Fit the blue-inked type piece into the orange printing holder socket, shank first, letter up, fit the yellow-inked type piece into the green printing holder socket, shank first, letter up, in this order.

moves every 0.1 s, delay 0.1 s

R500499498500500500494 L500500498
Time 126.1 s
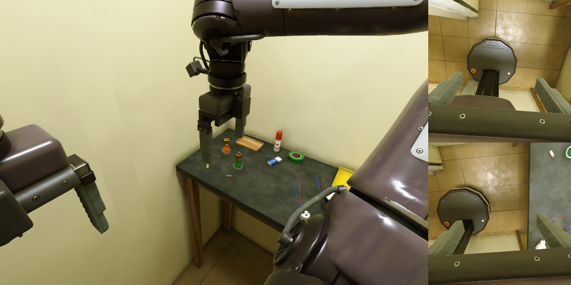C534 R507566347500600500562500579110e569496302 L459552277500600500561500579110e441483197

R502501502
R504505509501501501479
R506511520503502502500
R510517532504503503464 L501499499
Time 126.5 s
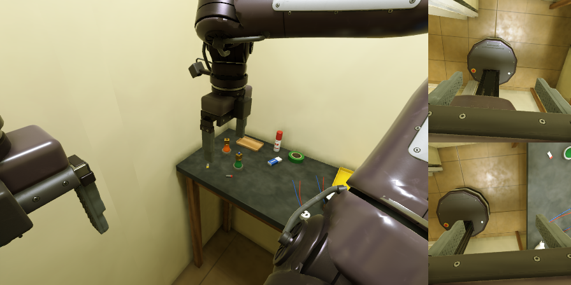C534 R508567351499600501563500578100e569497303 L459552277500600500561500579110e441483197

R512522540504503504500
R513524543505503505475
R513525544506503505500
R513525543506504504480
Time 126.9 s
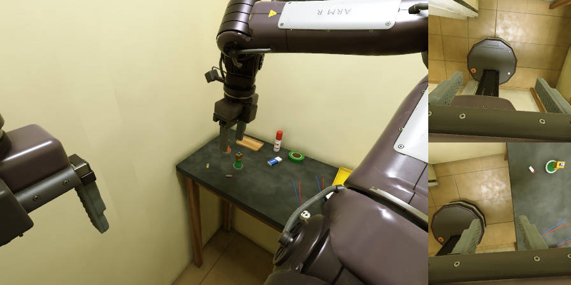C534 R514578368493600507566500575054e572503309 L459552277500600500562500579110e441483197

R513526543505504504500e501515516
R512527544505503505489e501515516
R512527544506503505500
R512528544506504505500
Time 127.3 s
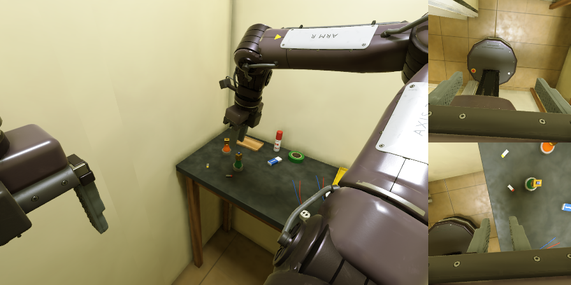C534 R519590388487598514570499571028e574510317 L459552277500600500561500579110e441483197

R512529541505504505500
R510529539505503505500
R508528534505503504500
R506526527504503504500
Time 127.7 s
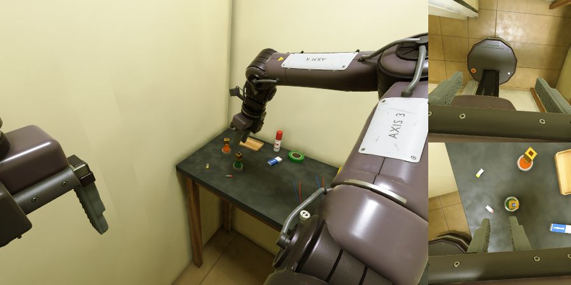C534 R524603406481596521574500568028e574519325 L459552277500600500562500579110e441483197

R504519518503502503500
R502512509502501502500
R500505503502501501500
hold
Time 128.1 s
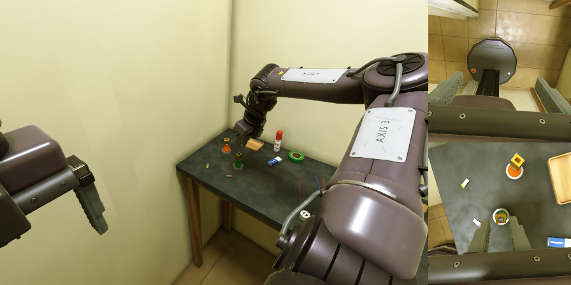C534 R526611413478594525575500566028e573526329 L459552277500600500562500579110e441483196

hold
hold
hold
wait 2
R501498497
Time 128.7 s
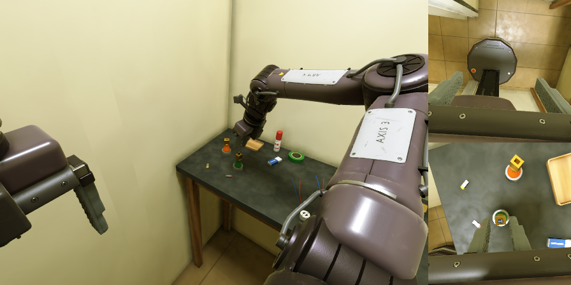C534 R526611414478594526576500565028e574527329 L459552277500600500561500579110e441483197

hold
hold
hold
R500501499
R499505499
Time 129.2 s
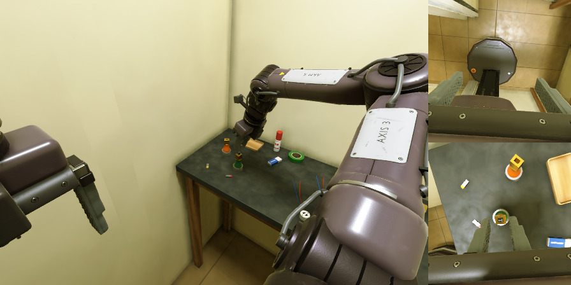C534 R526611413478594526576500565028e574527329 L459552277500600500562500579110e441483197

R499509500
R499511501
R499511501
R499510500e496505505
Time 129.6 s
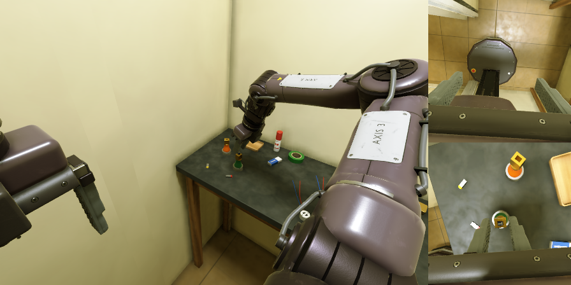C534 R525616414478594526576500565028e574529330 L459552277500600500562500579110e441483197

R499507499
R500503499500500500472
hold
hold
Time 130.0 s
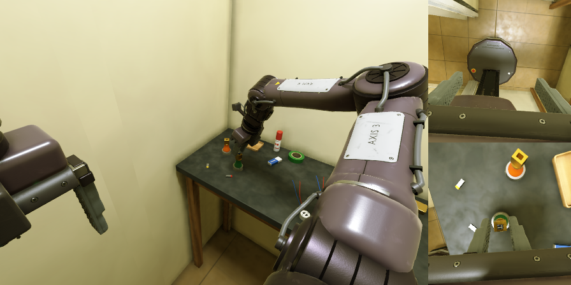C534 R525619415478594526576500565028e573530331 L459552277500600500562500579110e441483197

R500499498
hold
hold
hold
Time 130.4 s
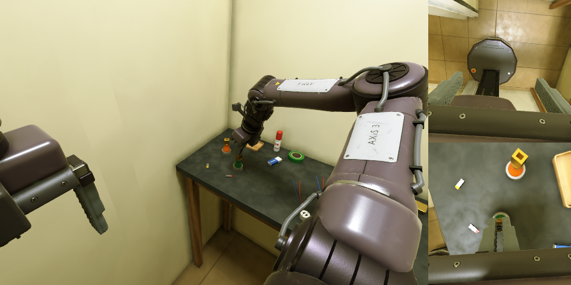C534 R525619415478594526576500565008e573530331 L459552277500600500561500579110e441483197

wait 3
R500497498
R500495498
R500492498
R500489498
R500487500500502500500
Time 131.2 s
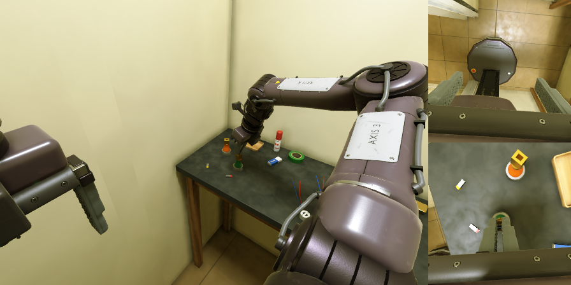C534 R525617415478594526576500565007e573529331 L459552277500600500562500579110e441483196

R499485503500505500500
R496484512499512500500
R493484521499519499500
R492489526499523499500e463491517
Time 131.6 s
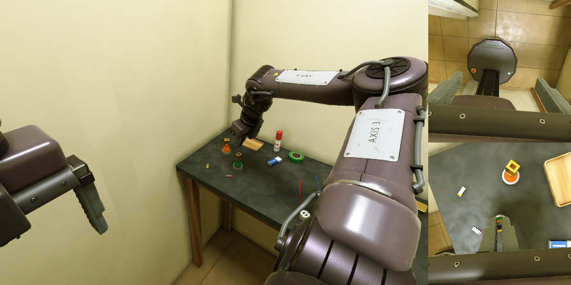C534 R524611418480594527582500558007e570529333 L459552277500600500561500579110e441483197

R490492529500524499500e456489516
R488496530501525500500
R488501532501526500500
R490506528502524500500
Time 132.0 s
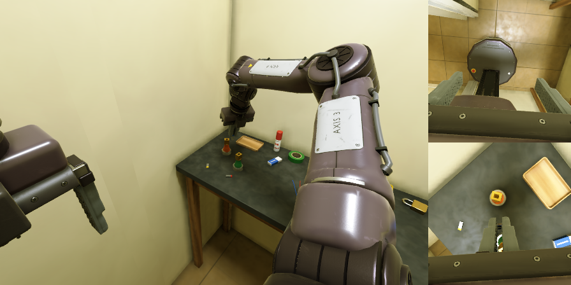C534 R520608431492595531597500524007e553526340 L459552277500600500562500579110e441483197

R492510519502518500500
R497510510502511500500
R500507503501505500500
R501504499501502500500
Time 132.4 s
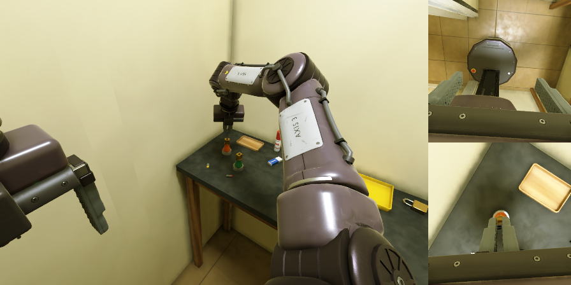C534 R517612440502594534600499497007e538530344 L459552276500600500562500579110e442483196

R500501498
R500500498
hold
hold
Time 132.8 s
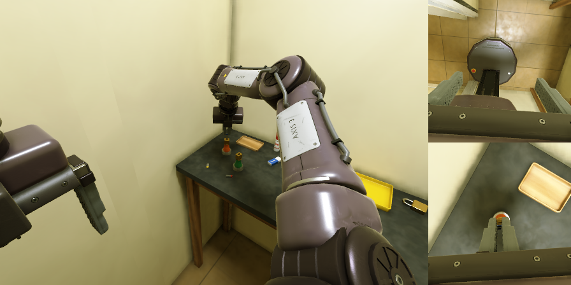C534 R516614441502594534600499495007e537531345 L459552276500600500562500579110e441483196

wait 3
R501499498
hold
R501498498
R501498498
hold
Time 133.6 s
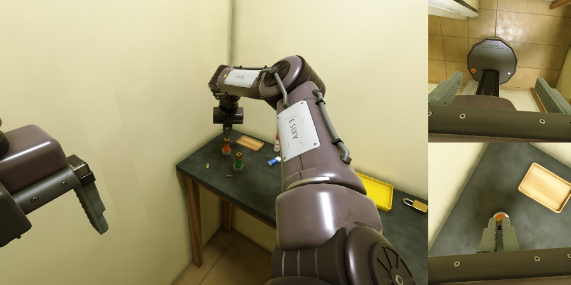C534 R517614441502594534600499495007e537531345 L459552276500600500562500579110e441483196

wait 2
R501499498500500501500
R501500498
R500500498
R500501498
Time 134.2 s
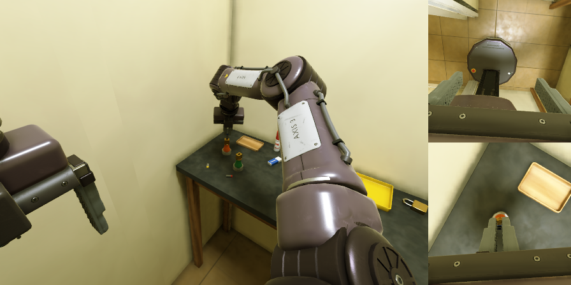C534 R517614441502594534600500495007e538532345 L459552276500600500562500579110e441483196

R500502498
R501503498
R501504498
R501505498500501500500
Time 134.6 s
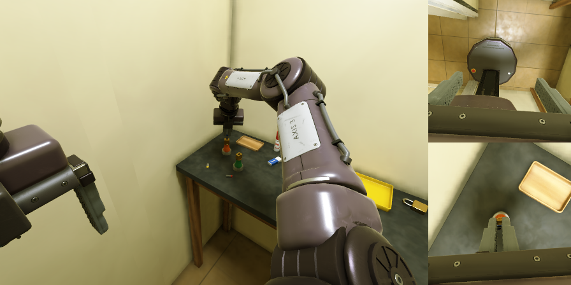C534 R517616441501594534600500495007e538532345 L459552276500600500562500579110e441483196

R501505498
R500504498500500500500
R500502498
hold
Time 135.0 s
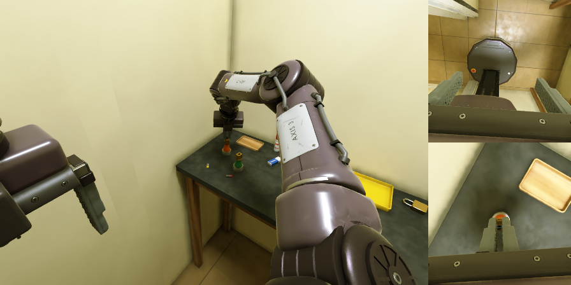C534 R517618441502594534600500494007e538534346 L459552276500600500562500579110e441483196

R500499498
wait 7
R500499498500500500521
hold
hold
hold
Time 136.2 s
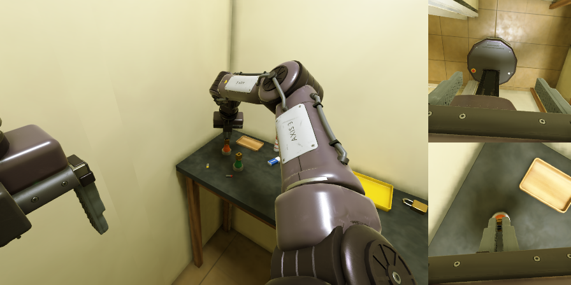C534 R517619441502594534600500494008e537534346 L459552276500600500561500579110e441483196

hold
hold
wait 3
R500495497
R500491496500498499500
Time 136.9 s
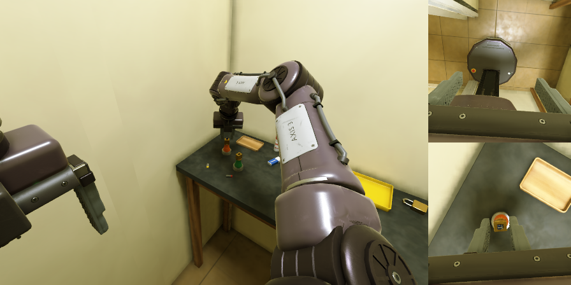C534 R517619441502594534600500494028e537534346 L459552276500600500561500579110e441483196

R499488494502492497500
R498486491504485494500
R497488488505478490500
R495492486507472487500
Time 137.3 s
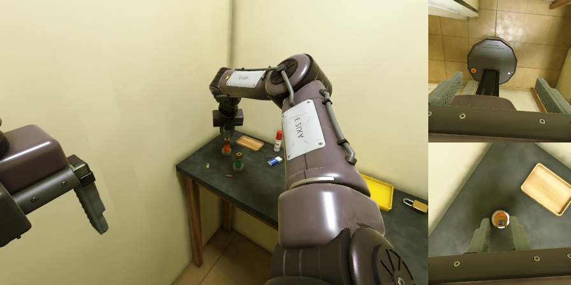C534 R516615439502593537600496507028e541530344 L459552276500600500562500579110e441483196

R493496485507470486500
R492498485507469485500e507485492
R492500485508469483500
R492502484508470482500
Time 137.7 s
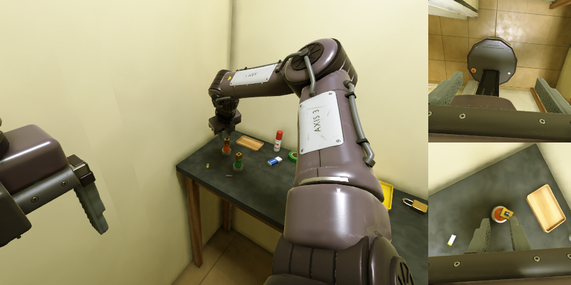C534 R512613433503588548580469552028e547521339 L459552277500600500562500579110e441483196

R492503484507471481500
R492503485507472480500
R492503486507472480500e485486495
R493504486507472479500e488491497
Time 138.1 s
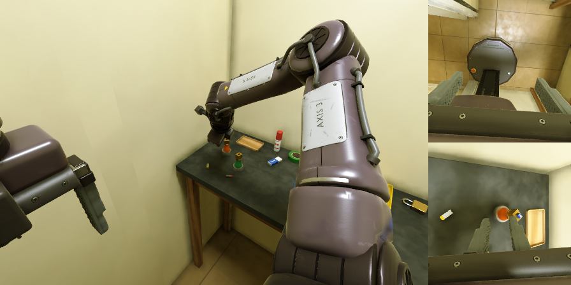C534 R509615428504582558544447572028e546517337 L459552277500600500562500579110e441483197

R492504485507473478500e493497499
R492505485507474477500e496502502
R492505486507475476500e495503503
R492506487507475476500e497507505
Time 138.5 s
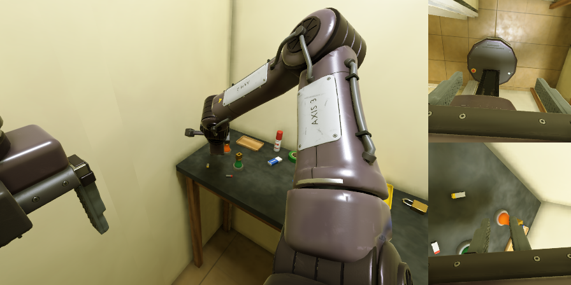C534 R505617421504573568485433573028e542514337 L459552277500600500561500579110e441483197

R492506487507476475500e494507505
R492506487507477474500e491508506
R492507487507478473500e488508506
R492508487507478473500e489512508
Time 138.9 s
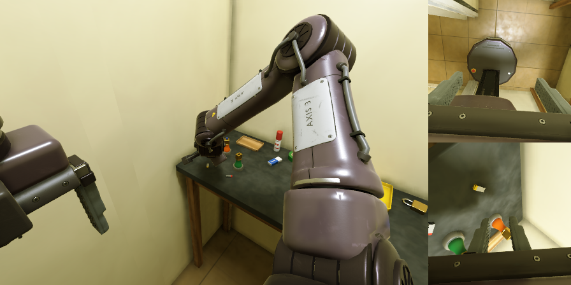C534 R502620417505565576442440555028e540516338 L459552277500600500562500579110e441483197

R493509488507479472500e491516509
R493510490507480471500e486516509
R494510493507482472500e484517509
R494509495506484474500e488518509
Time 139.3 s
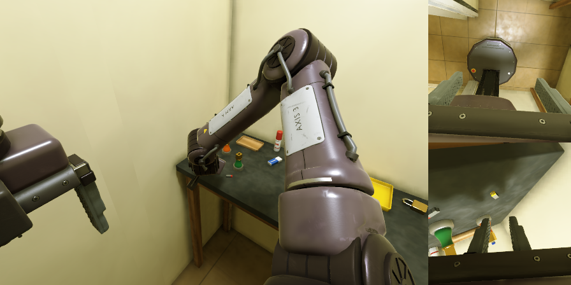C534 R498625412505554584406474522028e534523342 L459552277500600500562500579110e441483197

R497508497505488480500e490514506
R499505499503493488500e492510504
R499501499501497494500e497506502
R500499498501499498500
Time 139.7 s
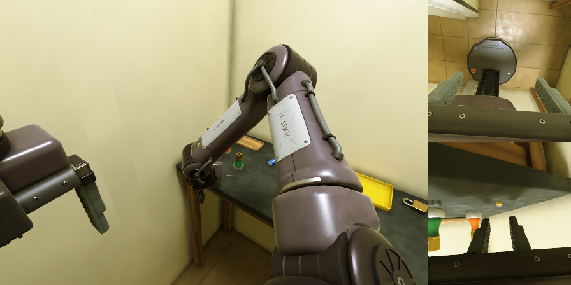C534 R497629411505548588400498507028e532527344 L459552277500600500562500579110e441483197

R501499498
hold
hold
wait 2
R501499500
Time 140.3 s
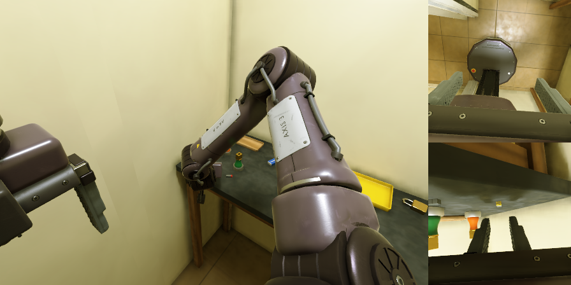C534 R496628411505547588400500506028e532527344 L459551277500600500561500579110e442483197

hold
hold
hold
R500500500
R500503502
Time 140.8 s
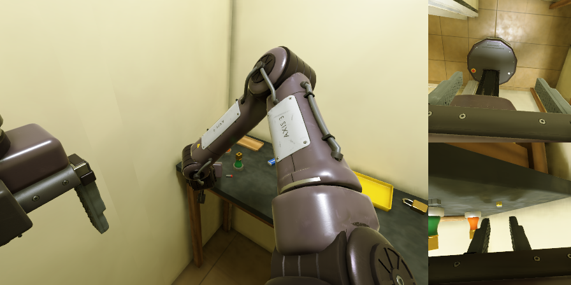C534 R496629412505547588400500506028e532527344 L459551277500600500562500579110e442483197

R500507505
R500509507
R500509507
R500508505
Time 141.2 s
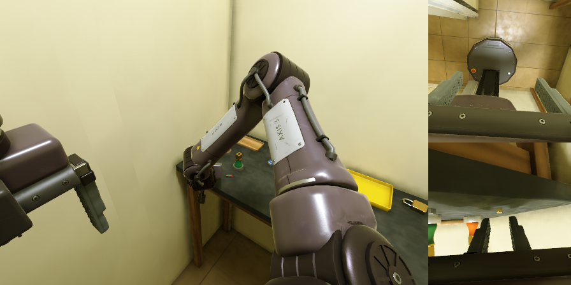C534 R497632415506547588400500506028e530530345 L459551277500600500562500579110e442483197

R500505503
R500502501500500500472
R500500500
hold
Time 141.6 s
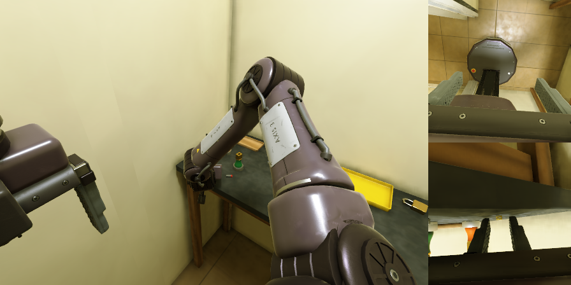C534 R497635416506547588400500506028e528532346 L459551277500600500562500579110e442483197

hold
hold
hold
hold
